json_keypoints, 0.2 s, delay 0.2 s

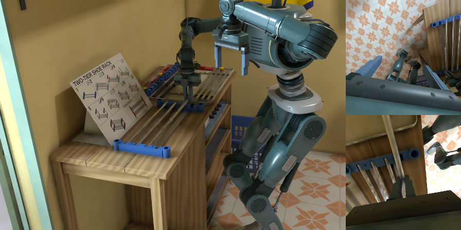R 369 -137 80, 0 0 -100, -86 51 0, 11. L 300 280 352, -1 0 -100, 48 -88 0, 110. Base. Camera 694 1524 784, -14 -90 -42, -98 17 -5
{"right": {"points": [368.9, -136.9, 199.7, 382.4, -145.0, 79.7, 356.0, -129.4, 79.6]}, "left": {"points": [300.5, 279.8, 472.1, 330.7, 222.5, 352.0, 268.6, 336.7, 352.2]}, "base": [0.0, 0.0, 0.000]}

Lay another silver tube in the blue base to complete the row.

{"right": {"points": [376.5, -114.6, 193.9, 386.2, -119.0, 73.9, 369.1, -108.7, 73.8]}, "left": {"points": [300.4, 279.8, 472.2, 330.6, 222.4, 352.2, 268.5, 336.6, 352.3]}, "base": [-0.1, 0.0, 0.000]}
